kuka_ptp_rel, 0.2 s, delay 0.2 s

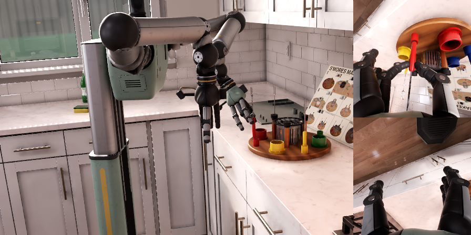R joints 156 74 -146 140 -84 17 59, 338 -358 192, 0 0 -100, 0 100 0, 126, tips 0 -75 145, 23 74 147, 0 74 147, -23 74 147. L joints 102 16 -109 128 -70 -37 93, 475 -13 128, 55 -22 -80, 31 95 -5, 7, tips 0 13 144, 23 -78 145, 0 -12 145, -23 -78 145. Torso joints 824. Base. Camera 455 -1612 573, -16 95 -26, 99 15 -7

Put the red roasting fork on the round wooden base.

R: PTP_REL {A1 0.00, A2 0.04, A3 -0.02, A4 -0.03, A5 -0.02, A6 -0.02, A7 -0.06}
L: PTP_REL {A1 -0.58, A2 -0.08, A3 -0.18, A4 -1.06, A5 0.69, A6 -0.27, A7 -1.21}
L: GRIP(0.0)
